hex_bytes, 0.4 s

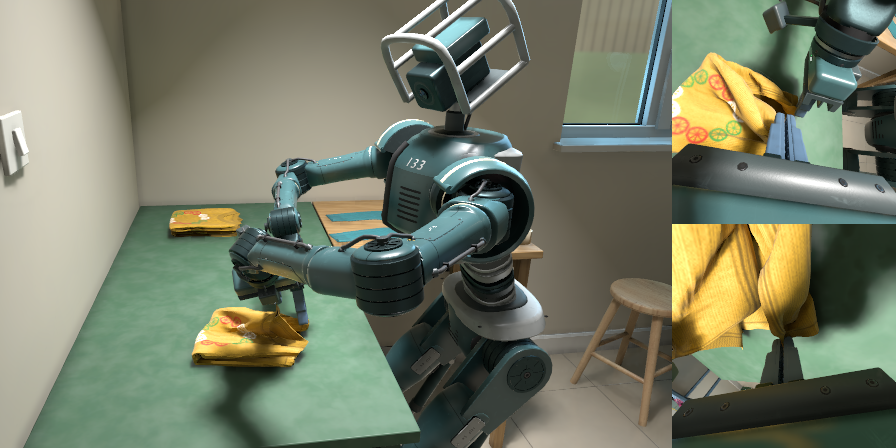R -54 581 1061, 22 91 -36, 2 36 93, 3. L -107 503 1000, 10 74 66, 97 -23 11, 2. Base. Camera 616, 1 33 95, 100 -3 0

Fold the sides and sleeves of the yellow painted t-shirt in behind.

81F80084B7E680D811F86800800800800800800F92800800800
